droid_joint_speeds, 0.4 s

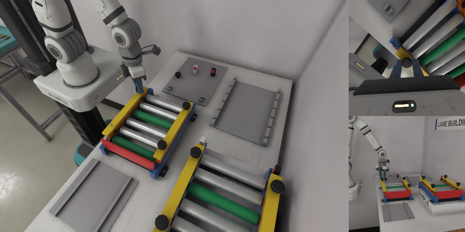R joints -5 6 141 0 34 130, 373 29 976, 0 0 -100, 82 -57 0, 28. Torso joints 522. Base. Camera 797 -386 1501, -34 53 -78, 86 51 -3

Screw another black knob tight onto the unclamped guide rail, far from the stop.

[-0.01, 0.00, 0.00, -0.01, -0.01, 1.35, 0.61, 0.000, 0.000, 0.000, 0.000]
